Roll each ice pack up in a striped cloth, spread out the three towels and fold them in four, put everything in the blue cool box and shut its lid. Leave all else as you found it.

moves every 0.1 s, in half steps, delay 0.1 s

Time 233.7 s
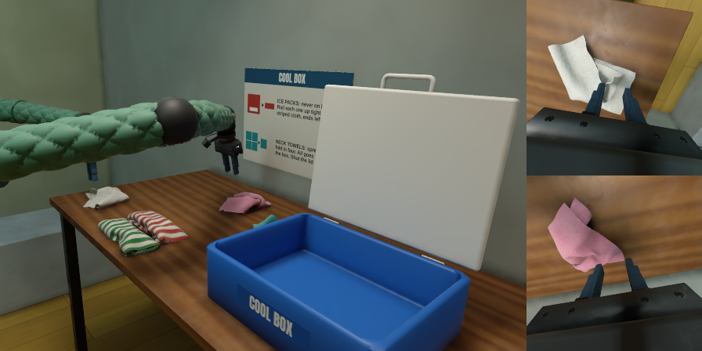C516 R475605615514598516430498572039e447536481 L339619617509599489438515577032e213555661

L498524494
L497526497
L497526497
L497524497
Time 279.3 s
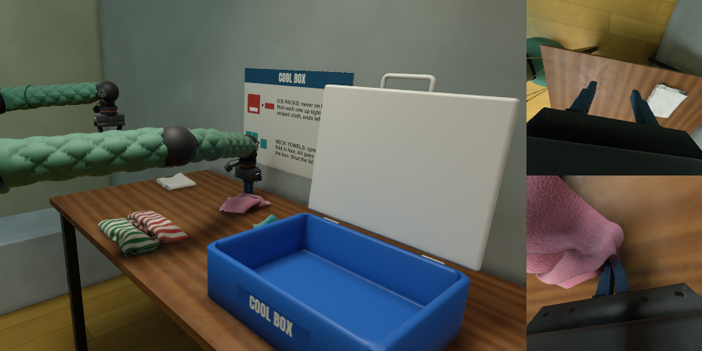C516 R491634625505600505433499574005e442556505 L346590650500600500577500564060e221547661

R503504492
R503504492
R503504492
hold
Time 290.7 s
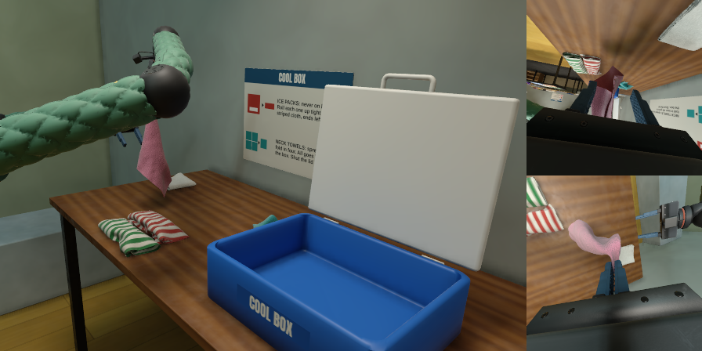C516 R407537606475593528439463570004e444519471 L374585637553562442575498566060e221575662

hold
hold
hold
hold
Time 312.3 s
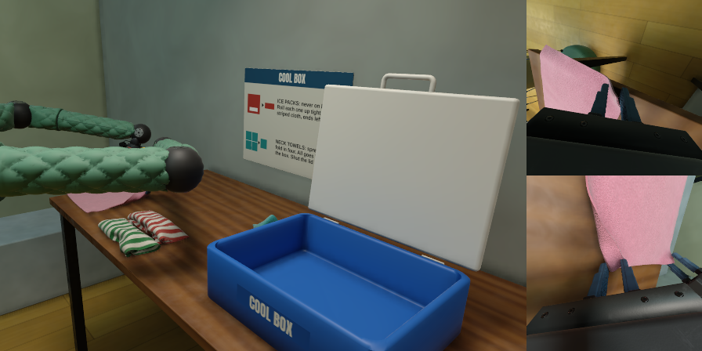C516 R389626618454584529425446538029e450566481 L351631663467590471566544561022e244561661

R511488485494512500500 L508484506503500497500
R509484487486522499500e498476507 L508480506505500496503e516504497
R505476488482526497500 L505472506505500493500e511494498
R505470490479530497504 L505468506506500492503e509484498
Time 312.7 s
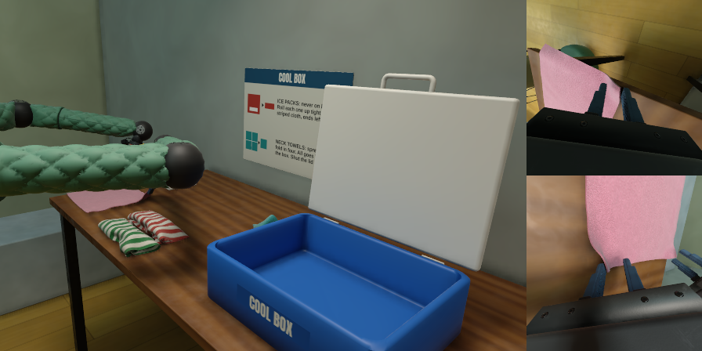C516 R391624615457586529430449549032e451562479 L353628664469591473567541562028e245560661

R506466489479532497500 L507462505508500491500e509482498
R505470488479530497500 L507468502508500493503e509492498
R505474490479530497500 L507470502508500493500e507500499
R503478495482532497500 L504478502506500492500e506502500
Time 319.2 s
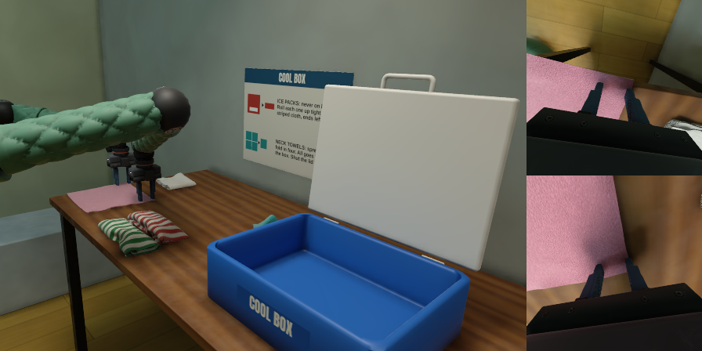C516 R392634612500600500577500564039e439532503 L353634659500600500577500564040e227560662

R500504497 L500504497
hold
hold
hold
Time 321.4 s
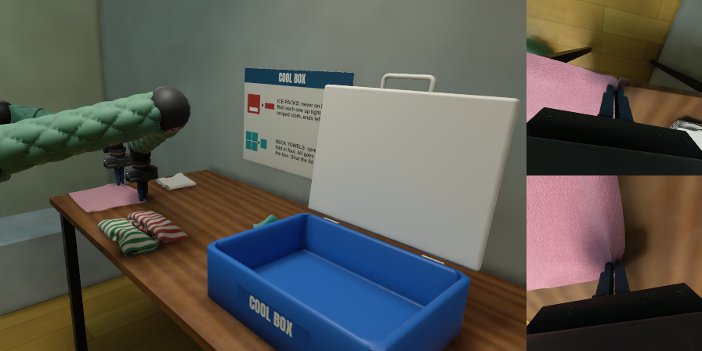C516 R389634609500600500577500564005e439532502 L350634657501600501577499564005e225561662

L495502494
R496502495
L497504497
R499504496
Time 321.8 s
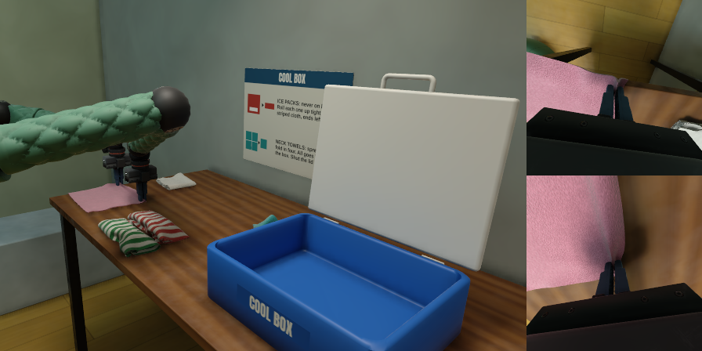C516 R388634609500600500577500564005e439532502 L350634656501600501577499564005e224561662

hold
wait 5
R498492494 L496492495500500503500
R495482494 L493480495
R492468491503500497500 L489466491502500499500
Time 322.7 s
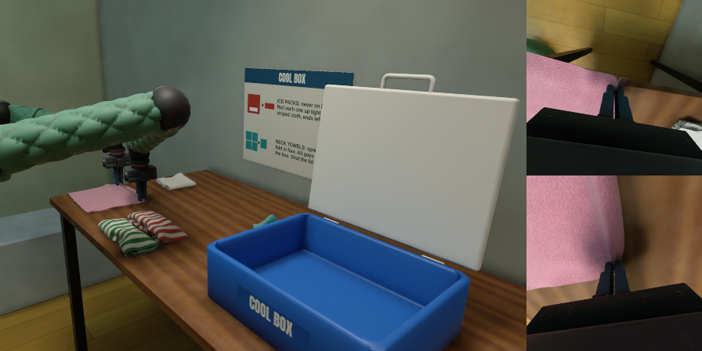C516 R388633609500600500577500564005e439532502 L349634656500600500577500564005e224560662

R488458486506502495500 L485456486505500493500
R481454482508502491500 L483452480508500491500
R479456479511500488500 L479456479511500488500
R476458478511500485500 L477460480512500487500
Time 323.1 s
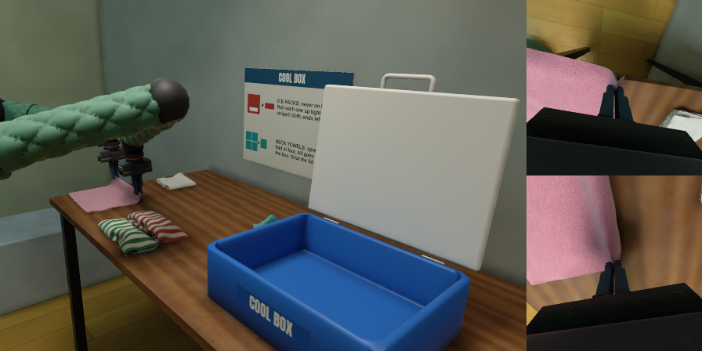C516 R385625606505600505577493563005e439527499 L346625654505600504577493564005e219558662

R476462478511500485500e487464498 L476462478512500487500e465490499
R475464477512500484500 L473462475512500484500e461488494
R473466475512500484500 L472464474512500484500
R472472474514500485500 L471472472512500484500
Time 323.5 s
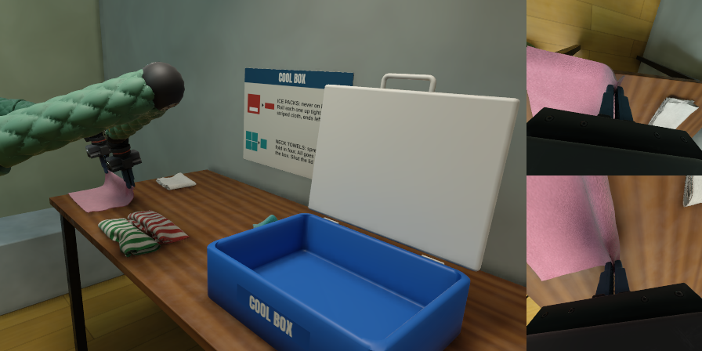C516 R380618602516598513575479562005e436517497 L341618649516598514575479562005e209555661

R469480471514500485500 L469482471512500484500
R468490469512500484500 L468490469514500485500
R465494469512500484500 L468494469514500485500
R465496469512500484500e483482523 L465496469512500484500
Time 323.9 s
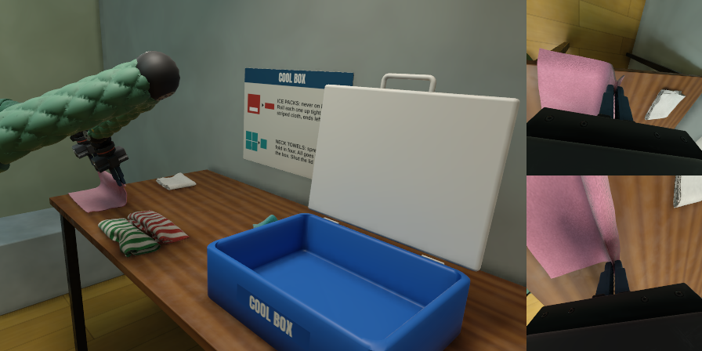C516 R373614596528593523572464559005e434511496 L334614643527594523572465560005e198555659

R467498471512500484500e483484526 L465498469512500484500
R468508472511500485500e485496532 L467506471512500487500
R468518472511500488500e486506536 L469516471511500488500
R471526472511500488500e486510542 L472526474511500488500
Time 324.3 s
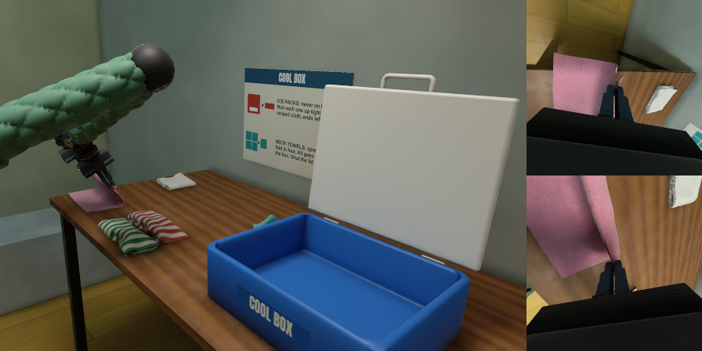C516 R366615591537587531567451556005e430507500 L327615638537588531567452556005e187557657

R473530475511500488500 L473530475509500489500
R473532475508500491500 L473530475508500491500
R475530477506500492500 L473530475506500492500
R480526480505500493500 L479524479505502493500
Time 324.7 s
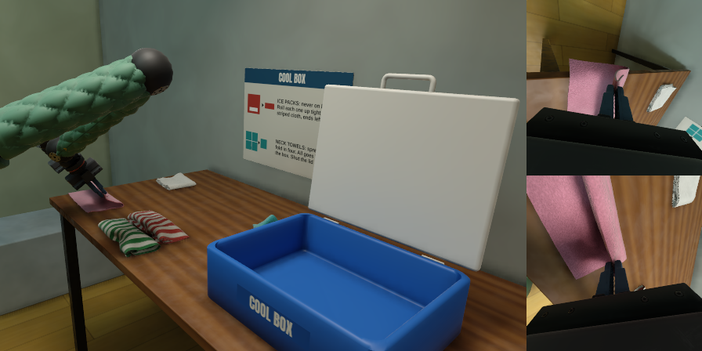C516 R360622586544582537563443552005e427509508 L321622633543582537563443553005e180562654

R487518485 L485518486505500496500
R493510492502500499500 L493508492
R499502496
hold
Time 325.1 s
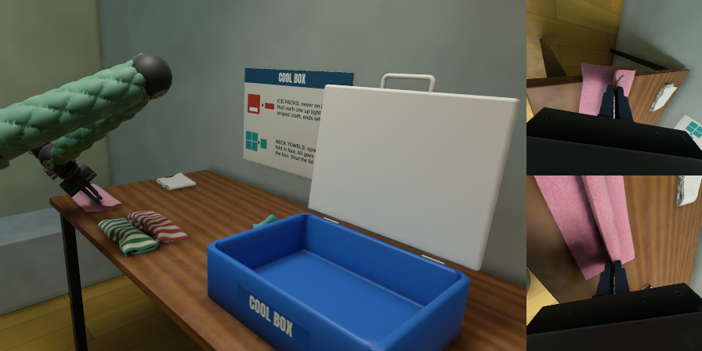C516 R358626584546580538562440551005e426512514 L318626631546580538562440551005e177566653

R500496497
hold
hold
R500500497 L499500496
R499502496 L499502496
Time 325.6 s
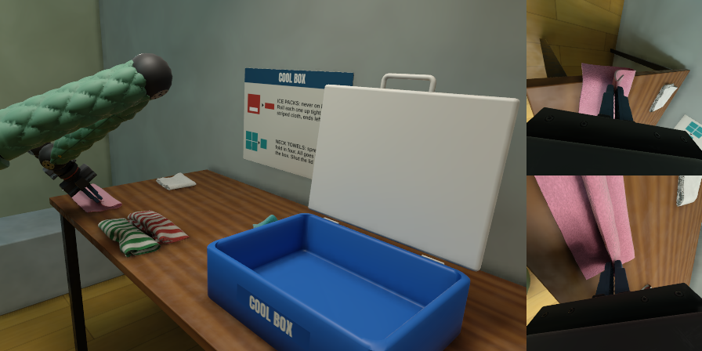C516 R358626584546580538562440551005e426512514 L318626631545580538562441551005e177565653

R496504495502500499500 L498504494
R496502495e494504511 L498504494500500497500
R496502495 L496502495
R498502494 L497502497
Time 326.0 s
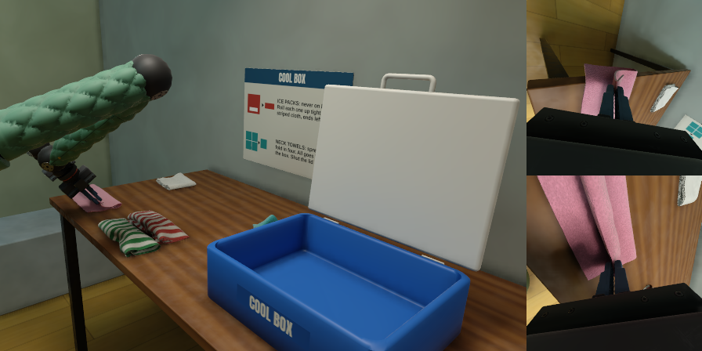C516 R357627583546580539561440551005e425513515 L318627630546580538561440551005e176566653

hold
R499500496 L502498496
hold
hold
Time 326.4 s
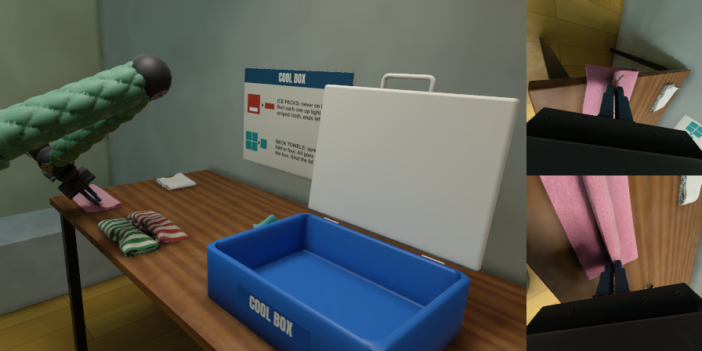C516 R357628583546580539561440551005e425513515 L318628630546580538561440551005e176567653

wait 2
R500498497500500500504 L500496497500502500504
R500498497500500500516 L497496497500502500516
R498496494 L496496495
R495496494500500500513 L495496494501500502521
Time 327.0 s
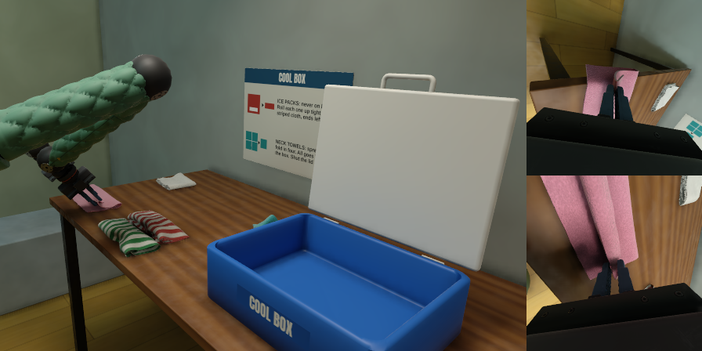C516 R357628583546580538561440551020e425513516 L317628630547580538562440551015e175567652

R492496491498500501500 L492496491e498494501
R491496489497500503504 L490496488500500503504
R487494488498500504500 L488494486497500503500
R485492486498500504503 L487492488495500504503
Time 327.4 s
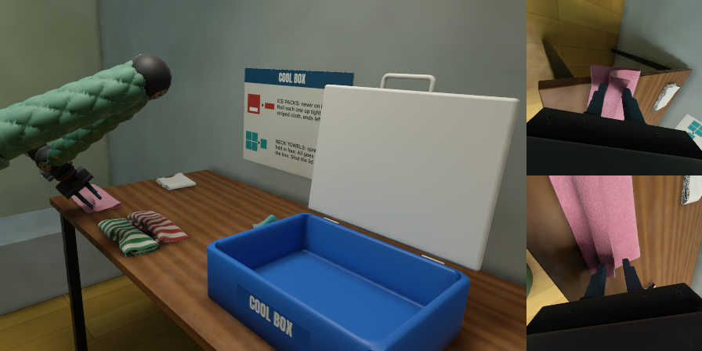C516 R355627581545581537562441552030e425513516 L315627628546581538563441551030e175566652

R487486488495500507500 L485484489494498508500
R487478491491500511504 L484478490492500512504
R485464492488500513500e506482474 L485466492491500513500
R484456490491500513500e504474470 L483458496489500512500
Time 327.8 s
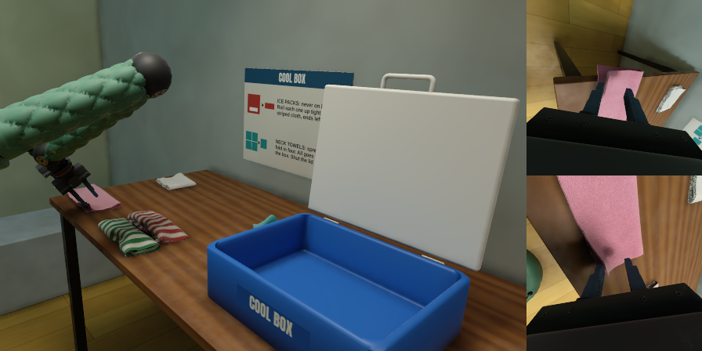C516 R352624579540585533566448555037e425512514 L312624627540585533566448554037e173564652

R486456493492500512500e503480473 L485460497491500511500
R490466495494500508500e506492482 L487468498494500508500
R496480498 L496482498497500505500
R499492498498500501500
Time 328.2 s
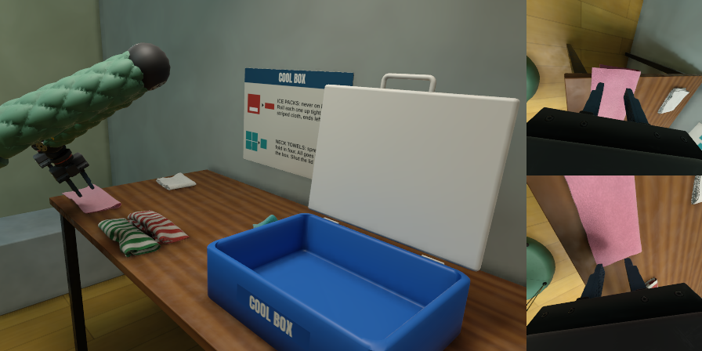C516 R349616578534590529569456557037e426506508 L309617626534589528569455557037e172559651

hold
L500496497
R499498496
hold
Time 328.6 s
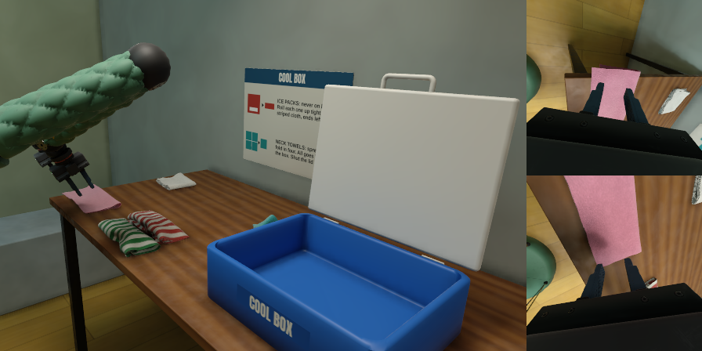C516 R349616579534590528569456557037e426506507 L309617627534590528570456557037e172559651

R499498496 L500496497
L500496497
hold
L500496497
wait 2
R512492495498496501500 L497496503494494500503
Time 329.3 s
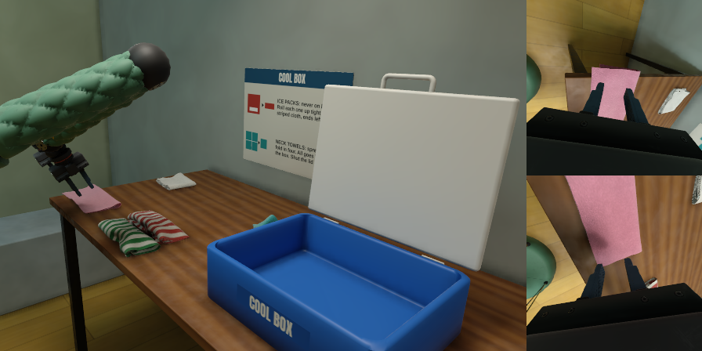C516 R349616578534590528569456557037e426506507 L309617626534590528570456557037e172559651

R523484493496492501500 L497496508487488498504
R539474490493486501500 L495496515482482497500
R552466490493482501503 L493496519476476497503
R560464490491480502500e531494420 L493496522472474495500
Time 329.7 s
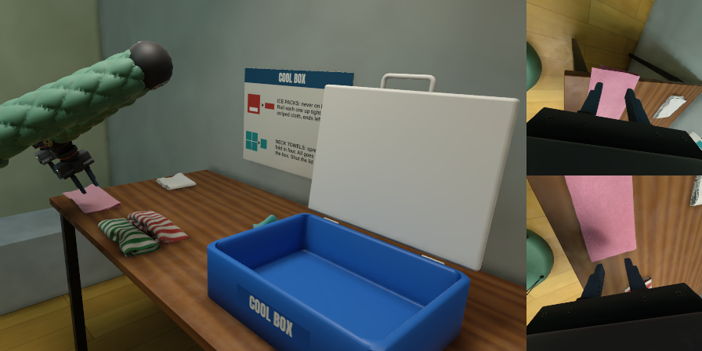C516 R355613577531591527565459564037e429506500 L308616629533592522563461568042e170559650

R562466489491480502500 L494496521472474495500
R562468489490480501500 L493498519473474497500
R562470489490482501500 L494498518473474497503
R565472489491482502500 L497496518474474494500
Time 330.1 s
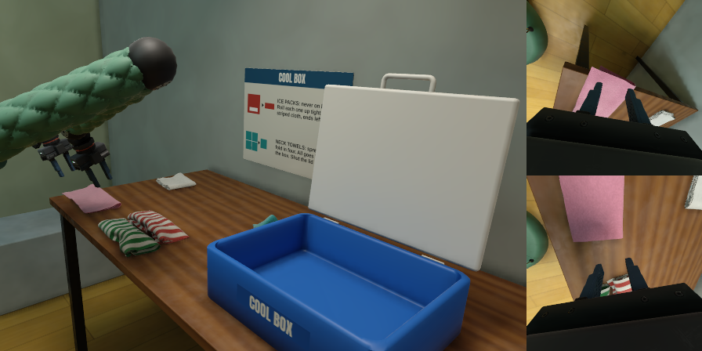C516 R368606575526593525555465576040e436504482 L307616634532594509547476585045e165560648

R569474488491480502500e519512430 L497496515472474495500
R573478487492480499500 L499496514472474495500
R570482487492480499500 L501496510473474497504e496502498
R570486487491480502500 L504496510472474495500e496500498
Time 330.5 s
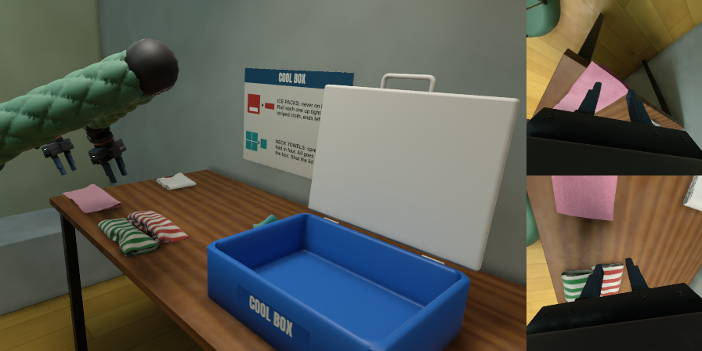C516 R383602573522595522544470585040e440506466 L306616638535594497529493596049e162562646

R573488487491480502500 L505496506472474495500
R575494486492480499500 L505498506472476498500
R580496486492478499500 L505498503472476501503
R585498485492478499500 L507500502470478502500
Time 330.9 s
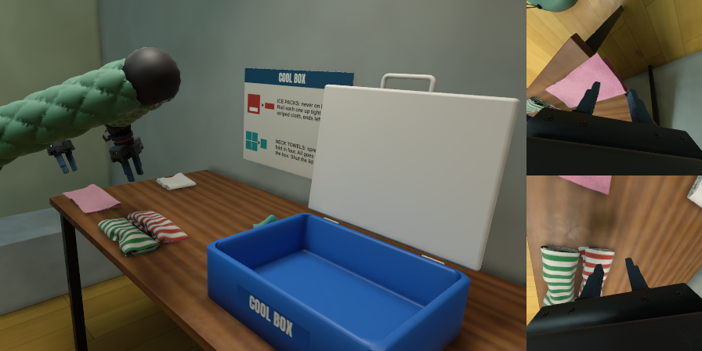C516 R398600571518597519530476592040e443511453 L307616640539591484510513599052e160562645

R590498485493476498500e507526457 L508502501470478505500
R595498484493474495500e506524461 L510504502468480506500e520506511
R596498483495474497500e505526466 L508506501470480505503
R602498483493474498500 L508508501470480505500
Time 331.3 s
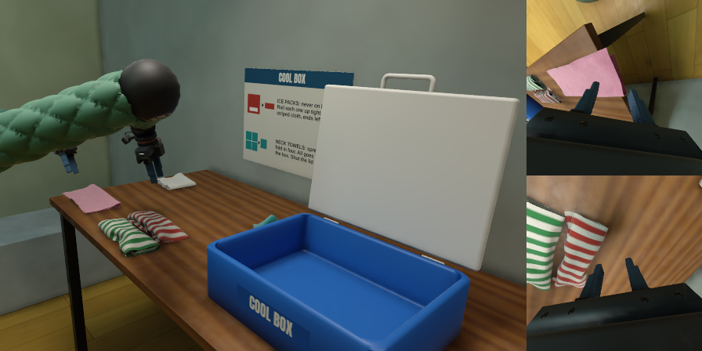C516 R418600568516597517512481597040e445517442 L309617640539587470494535594055e161564646

R602500483495476497500 L507514499468480506500
R602500483495474497500 L508514501467480505500
R599500483493474498500e505520485 L508514501468480506500
R599500483492474497500e503512492 L507514499468478506500
